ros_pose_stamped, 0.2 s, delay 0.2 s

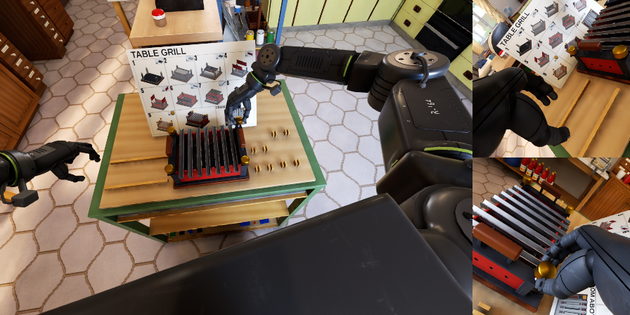R 523 -160 148, -20 5 -98, 19 98 2, 19, tips 13 21 104, 20 53 106, 6 53 105, -8 35 49, -18 34 44. L 433 258 214, 9 -6 -99, -81 58 -11, 40, tips 13 -13 104, 20 -66 105, 5 -66 105, -9 -34 55, -18 -32 50. Base. Head -18 59. Camera 117 -20 626, 48 -16 -86, -31 -95 0
right_pose: {position: {x: 0.5228, y: -0.1596, z: 0.1480}, orientation: {x: -0.092, y: -0.990, z: -0.018, w: 0.101}}
right_gripper: {position: 0.0190}
right_thumb: {thumb_x: 0.0125, thumb_y: 0.0215, thumb_z: 0.1045}
right_index: {index_x: 0.0204, index_y: 0.0530, index_z: 0.1057}
right_middle: {middle_x: 0.0056, middle_y: 0.0532, middle_z: 0.1051}
right_ring: {ring_x: -0.0083, ring_y: 0.0350, ring_z: 0.0485}
right_little: {little_x: -0.0184, little_y: 0.0345, little_z: 0.0441}
left_pose: {position: {x: 0.4328, y: 0.2584, z: 0.2138}, orientation: {x: -0.459, y: 0.887, z: -0.047, w: 0.024}}
left_gripper: {position: 0.0402}
left_thumb: {thumb_x: 0.0125, thumb_y: -0.0132, thumb_z: 0.1041}
left_index: {index_x: 0.0200, index_y: -0.0658, index_z: 0.1054}
left_middle: {middle_x: 0.0049, middle_y: -0.0663, middle_z: 0.1048}
left_ring: {ring_x: -0.0087, ring_y: -0.0337, ring_z: 0.0552}
left_little: {little_x: -0.0183, little_y: -0.0324, little_z: 0.0505}
base: {forward: 0.0000, left: 0.0000, turn_left: 0.000}
head: {pan: -0.313, tilt: 1.035}

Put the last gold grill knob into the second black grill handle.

right_pose: {position: {x: 0.5226, y: -0.1595, z: 0.1400}, orientation: {x: -0.092, y: -0.990, z: -0.018, w: 0.101}}
right_gripper: {position: 0.0040}
right_thumb: {thumb_x: 0.0138, thumb_y: 0.0297, thumb_z: 0.1026}
right_index: {index_x: 0.0193, index_y: 0.0475, index_z: 0.1040}
right_middle: {middle_x: 0.0055, middle_y: 0.0509, middle_z: 0.1043}
right_ring: {ring_x: -0.0084, ring_y: 0.0351, ring_z: 0.0489}
right_little: {little_x: -0.0181, little_y: 0.0344, little_z: 0.0446}
left_pose: {position: {x: 0.4331, y: 0.2583, z: 0.2137}, orientation: {x: -0.459, y: 0.887, z: -0.047, w: 0.024}}
left_gripper: {position: 0.0400}
left_thumb: {thumb_x: 0.0124, thumb_y: -0.0131, thumb_z: 0.1041}
left_index: {index_x: 0.0200, index_y: -0.0656, index_z: 0.1054}
left_middle: {middle_x: 0.0049, middle_y: -0.0662, middle_z: 0.1048}
left_little: {little_x: -0.0181, little_y: -0.0329, little_z: 0.0501}
base: {forward: -0.0001, left: 0.0000, turn_left: 0.000}
